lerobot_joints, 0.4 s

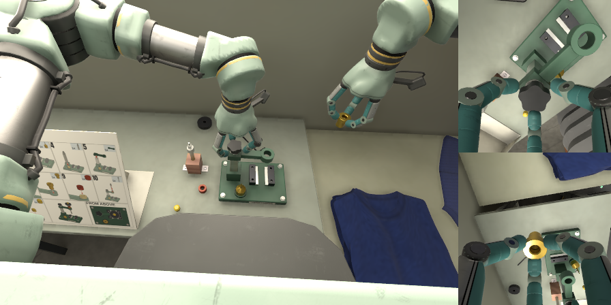R joints 111 48 -113 105 -107 95 65, 486 -268 254, 0 0 -100, -77 64 0, 24, tips 0 -20 146, 18 10 146, -16 9 146. L joints 99 14 -106 108 -112 89 -40, 426 4 189, 1 0 -100, -28 -96 0, 46, tips 0 31 146, 26 -15 147, -27 -16 147. Torso joints 486. Base. Head 3 56. Camera 98 2 649, 55 3 -83, 5 -100 0
{"right_j1.pos": 111.5, "right_j2.pos": 47.9, "right_j3.pos": -113.4, "right_j4.pos": 105.3, "right_j5.pos": -107.0, "right_j6.pos": 94.9, "right_j7.pos": 64.9, "right_grip.pos": 17, "right_thumb_x.pos": 0.0, "right_thumb_y.pos": -19.8, "right_thumb_z.pos": 145.9, "right_index_x.pos": 18.2, "right_index_y.pos": 10.1, "right_index_z.pos": 145.8, "right_middle_x.pos": -16.5, "right_middle_y.pos": 9.5, "right_middle_z.pos": 146.2, "left_j1.pos": 99.2, "left_j2.pos": 13.6, "left_j3.pos": -105.9, "left_j4.pos": 107.6, "left_j5.pos": -112.1, "left_j6.pos": 88.6, "left_j7.pos": -40.1, "left_grip.pos": 32, "left_thumb_x.pos": 0.0, "left_thumb_y.pos": 30.7, "left_thumb_z.pos": 146.5, "left_index_x.pos": 26.1, "left_index_y.pos": -15.1, "left_index_z.pos": 146.6, "left_middle_x.pos": -27.1, "left_middle_y.pos": -15.8, "left_middle_z.pos": 146.7, "t1.pos": 485.7, "forward.pos": 0.0, "left.pos": 0.0, "turn_left.pos": 0.0, "pan.pos": 2.9, "tilt.pos": 56.1}

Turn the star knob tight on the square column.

{"right_j1.pos": 111.4, "right_j2.pos": 47.9, "right_j3.pos": -113.4, "right_j4.pos": 105.4, "right_j5.pos": -107.0, "right_j6.pos": 94.8, "right_j7.pos": 64.9, "right_grip.pos": 6, "right_thumb_x.pos": 0.0, "right_thumb_y.pos": -8.3, "right_thumb_z.pos": 140.5, "right_index_x.pos": 4.9, "right_index_y.pos": 2.3, "right_index_z.pos": 139.6, "right_middle_x.pos": -1.9, "right_middle_y.pos": 1.0, "right_middle_z.pos": 138.2, "left_j1.pos": 93.4, "left_j2.pos": 14.8, "left_j3.pos": -98.8, "left_j4.pos": 107.2, "left_j5.pos": -119.4, "left_j6.pos": 97.9, "left_j7.pos": 16.6, "left_grip.pos": 32, "left_thumb_x.pos": 0.0, "left_thumb_y.pos": 30.2, "left_thumb_z.pos": 146.5, "left_index_x.pos": 25.6, "left_index_y.pos": -14.7, "left_index_z.pos": 146.2, "left_middle_x.pos": -27.6, "left_middle_y.pos": -15.9, "left_middle_z.pos": 146.0, "t1.pos": 486.8, "forward.pos": 0.0, "left.pos": 0.0, "turn_left.pos": 0.0, "pan.pos": 2.9, "tilt.pos": 56.1}
